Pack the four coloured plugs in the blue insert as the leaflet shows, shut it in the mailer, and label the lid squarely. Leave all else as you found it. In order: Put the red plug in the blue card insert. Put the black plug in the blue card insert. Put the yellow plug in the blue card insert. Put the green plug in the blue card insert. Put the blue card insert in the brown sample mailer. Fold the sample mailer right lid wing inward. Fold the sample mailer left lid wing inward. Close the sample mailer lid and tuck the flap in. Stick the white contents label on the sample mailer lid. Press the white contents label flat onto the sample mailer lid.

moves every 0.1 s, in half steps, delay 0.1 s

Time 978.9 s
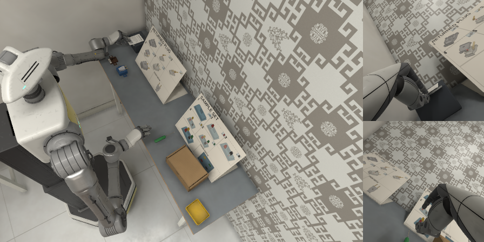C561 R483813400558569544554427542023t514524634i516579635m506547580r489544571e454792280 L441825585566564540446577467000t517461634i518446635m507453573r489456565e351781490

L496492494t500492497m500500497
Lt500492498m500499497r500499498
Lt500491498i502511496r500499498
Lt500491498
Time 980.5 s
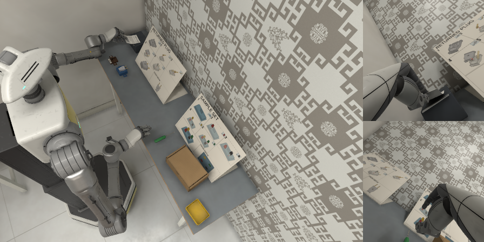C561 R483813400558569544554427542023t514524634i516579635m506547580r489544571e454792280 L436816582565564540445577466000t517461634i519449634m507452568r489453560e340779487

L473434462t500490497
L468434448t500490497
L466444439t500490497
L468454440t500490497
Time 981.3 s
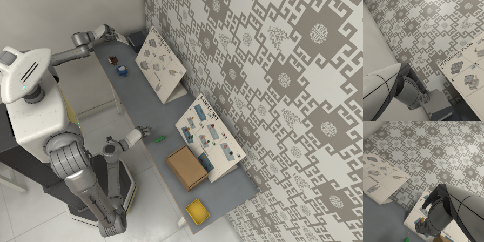C561 R483813400558569544554427542023t514524634i516579635m506547580r489544571e454792280 L425796564565564540446577466000t517461634i519449634m507452568r489453560e318777474

L498496496t500490497
Lt500490497
Lt500490497
Lt500490497
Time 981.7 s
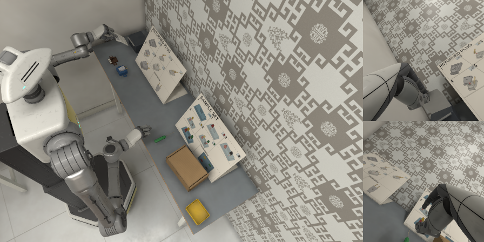C561 R483813400558569544554427542023t514524634i516579635m506547580r489544571e454792280 L425796563565564540446577466000t517461634i519449634m507452568r489453560e318777473

Lt500490497
Lt499490497
L498496498t499490497
Lt499490497
Lt499490497
Lt499490497
Lt499490497
Lt499490497 B500493500
Lt499490497 B499481500
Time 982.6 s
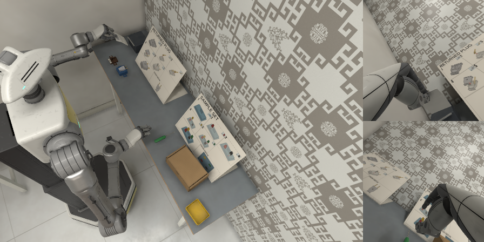C561 R483813400558569544554427542023t514524634i516579635m506547580r489544571e454792280 L425795563566564540446577466000t517461634i519449634m507452568r489453560e317777474

Lt499490497 B499467500
Lt499490497 B499455499
Lt499490497 B499445499
L502496494t499490497 B498439499
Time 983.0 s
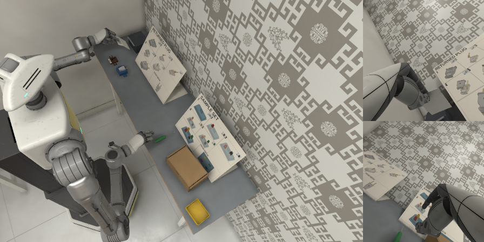C561 R489813389558569544554427542023t514524634i516579635m506547580r489544571e460791269 L430796552566564540446577466000t517461634i519449634m507452568r489453560e323777462

Lt499490497 B498436500
Lt499490497 B498436500
Lt499490497 B498440499
Lt499490497 B498446499
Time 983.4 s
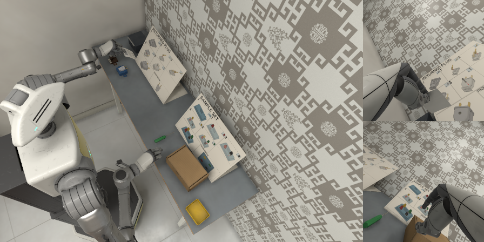C561 R501813365558569544554427542023t514524634i516579635m506547580r489544571e471792246 L443795528566564540446577466000t517461634i519449634m507452568r489453560e335777439

Lt499490497 B499456499
Lt499490497 B499467500
Lt499490497 B500480500
Lt499490497
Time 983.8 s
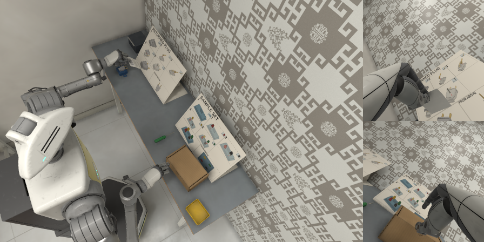C561 R510813347558569545554427542023t514524634i516579635m506547580r489544571e480792228 L452795510566564540445577467000t517461634i519449634m507452568r489453560e344777422

Lt499490497
Lt499490497
Lt499490497
Lt499490497
